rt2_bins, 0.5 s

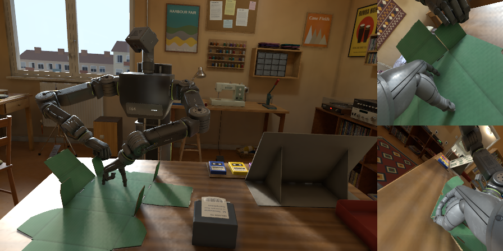R 406 -108 37, -2 17 -98, -2 98 17, 0, tips 15 33 91, 16 42 91, 5 37 59, -9 34 53, -18 33 48. L 549 -8 13, 0 -1 -100, -3 100 -1, 50, tips 12 4 104, 13 -80 106, 5 -37 56, -9 -35 50, -18 -34 45. Base. Camera 1424 346 494, -96 -8 -25, -10 99 6

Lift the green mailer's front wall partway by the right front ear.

0 150 128 149 128 128 128 255 128 128 127 128 128 128 128 128 128 128 128 127 128 128 127 128 128 128 128 128 128 144 128 124 128 128 132 129 128 128 129 128 129 129 128 128 129 128 128 128
